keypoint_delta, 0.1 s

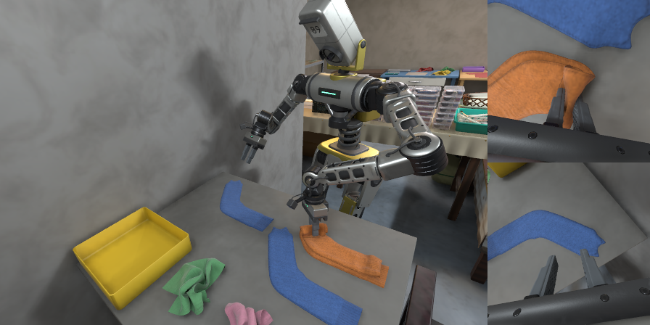R -31 492 994, -48 82 -31, -53 0 84, 36. L 197 615 635, 2 99 -12, -13 12 98, 13. Base. Camera 637, -4 45 89, 100 8 0

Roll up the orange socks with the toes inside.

L500500498501499498500500507
